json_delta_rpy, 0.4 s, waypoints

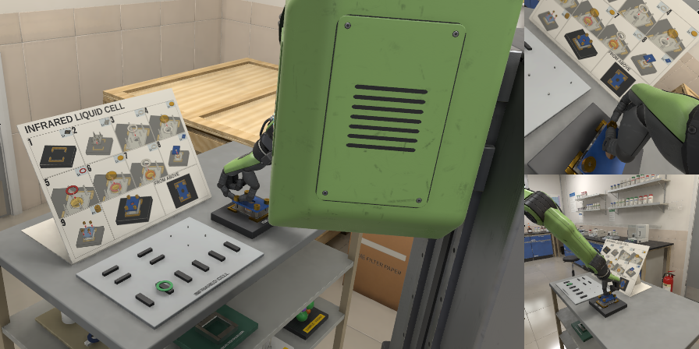R 199 -660 46, -1 1 -100, 92 -39 -1, 4, tips 18 33 107, 18 59 108, 7 45 69, -10 41 62. Base. Camera 135 488 658, 1 -91 -42, -100 -4 7

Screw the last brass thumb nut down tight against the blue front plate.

{"arm": {"position": {"x": 0.1, "y": 0.2, "z": 0.6}, "rotation": {"roll": 0.3, "pitch": 0.4, "yaw": 0.4}, "grip": 0.08, "thumb": {"thumb_x": -7.4, "thumb_y": -1.6, "thumb_z": -0.3}, "index": {"index_x": 6.9, "index_y": 2.5, "index_z": -0.1}, "middle": {"middle_x": 0.0, "middle_y": 0.0, "middle_z": 0.1}, "ring": {"ring_x": 0.0, "ring_y": 0.5, "ring_z": -0.4}}, "base": {"forward": 0.2, "left": 0.0, "turn_left": 0.0}}
